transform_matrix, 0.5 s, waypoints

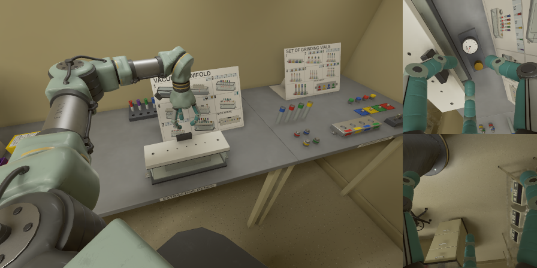R 333 -430 442, 0 0 -100, 14 -99 0, 142, tips 0 -84 145, 73 42 146, -72 42 146. L 513 428 157, 0 0 -100, 50 87 0, 46, tips 0 34 146, 26 -15 146, -26 -15 146. Base. Head 35 42. Camera 93 48 609, 60 43 -68, 58 -82 0
right matrix: 0.990 0.143 0.004 0.333 0.143 -0.990 -0.002 -0.430 0.004 0.002 -1.000 0.442; gripper: 0.142; thumb: 0.000 -0.084 0.145; index: 0.073 0.042 0.146; middle: -0.072 0.042 0.146
left matrix: -0.868 0.497 0.001 0.513 0.497 0.868 -0.005 0.428 -0.003 -0.004 -1.000 0.157; gripper: 0.046; thumb: 0.000 0.034 0.146; index: 0.026 -0.015 0.146; middle: -0.026 -0.015 0.146
base: 0.000 0.000 0.000
head: 0.615 0.740

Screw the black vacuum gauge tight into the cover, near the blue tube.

right matrix: 0.990 0.143 0.004 0.333 0.143 -0.990 -0.001 -0.430 0.003 0.001 -1.000 0.442; index: 0.073 0.042 0.145; middle: -0.072 0.041 0.146
left matrix: -0.856 0.517 0.000 0.514 0.517 0.856 -0.004 0.429 -0.002 -0.003 -1.000 0.078; gripper: 0.054; index: 0.030 -0.017 0.146; middle: -0.030 -0.018 0.147
head: 0.616 0.740
